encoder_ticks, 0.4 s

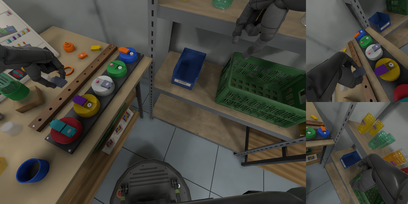R joints 113 64 -56 128 89 -106 61, 399 -247 1049, 0 -1 -100, 100 1 0, 24, tips 15 20 124, 15 74 126, 6 43 74, -10 40 66, -21 39 59. L joints 128 76 -107 123 90 -60 19, 453 266 913, -1 0 -100, -86 51 1, 13, tips 15 -27 124, 15 -65 125, 6 -45 63, -10 -42 56, -22 -42 51. Torso joints 169. Base. Camera 158 -8 1232, 50 -7 -86, -10 -99 2
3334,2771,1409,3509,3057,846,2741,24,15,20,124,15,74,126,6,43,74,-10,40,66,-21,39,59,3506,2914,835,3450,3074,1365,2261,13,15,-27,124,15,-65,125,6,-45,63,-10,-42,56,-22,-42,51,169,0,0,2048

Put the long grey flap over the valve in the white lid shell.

3333,2772,1409,3510,3057,848,2742,24,15,20,124,15,74,126,6,43,75,-10,41,65,-21,39,59,3464,2725,805,3354,3013,1446,2376,0,16,-42,120,17,-49,121,6,-45,63,-10,-42,57,-22,-42,50,170,0,0,2048
